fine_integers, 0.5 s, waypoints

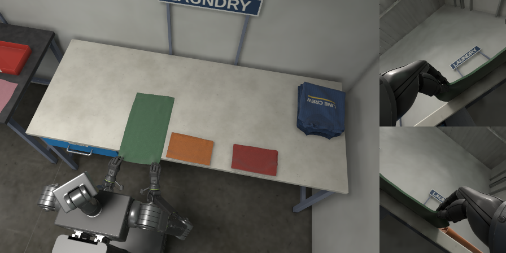R 427 -109 822, 96 17 -23, 23 4 97, 0, tips 12 35 105, 18 43 106, 2 42 106, -11 38 102, -23 40 91. L 424 88 823, 96 -16 -23, -23 4 -97, 0, tips 13 -34 105, 19 -42 106, 2 -41 106, -11 -39 102, -23 -40 92. Base. Camera -109 -393 2467, 45 6 -89, 18 -98 2
42659,-10861,82237,12800,15231,11997,0,1217,3543,10508,1812,4278,10563,181,4221,10570,-1053,3796,10230,-2330,3991,9125,42438,8818,82263,-12767,15187,-11961,0,1292,-3419,10516,1871,-4223,10554,213,-4077,10629,-1060,-3854,10210,-2331,-4012,9194,0,0,0

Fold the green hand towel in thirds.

37781,-10569,84001,13479,16066,11349,0,1691,6738,8776,1571,2523,9684,406,3278,10033,-1050,3856,10223,-2319,4058,9173,37563,9005,84047,-13502,16054,-11232,0,1659,-6603,8868,1567,-2466,9669,462,-2993,10001,-1059,-3936,10204,-2327,-4087,9194,-11,-1,0
